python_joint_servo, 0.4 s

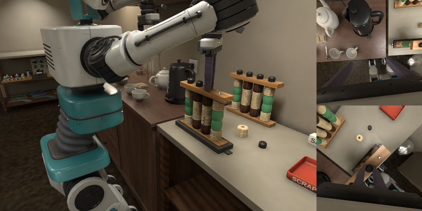R joints 129 53 -114 109 114 -91 112, 412 -254 224, 0 0 -100, -87 -49 0, 26. L joints 127 35 -96 99 123 -100 66, 400 141 314, 0 0 -100, 0 -100 0, 128. Torso joints 347. Base. Camera -153 -771 443, 51 78 -37, 83 -56 -2
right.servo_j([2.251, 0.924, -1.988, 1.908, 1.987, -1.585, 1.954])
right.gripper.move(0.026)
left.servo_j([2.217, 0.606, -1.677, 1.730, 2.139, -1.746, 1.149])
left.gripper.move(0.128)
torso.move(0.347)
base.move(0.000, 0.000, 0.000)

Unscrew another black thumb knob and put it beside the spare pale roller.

right.servo_j([2.223, 0.931, -1.952, 1.909, 1.974, -1.601, 1.537])
right.gripper.move(0.000)
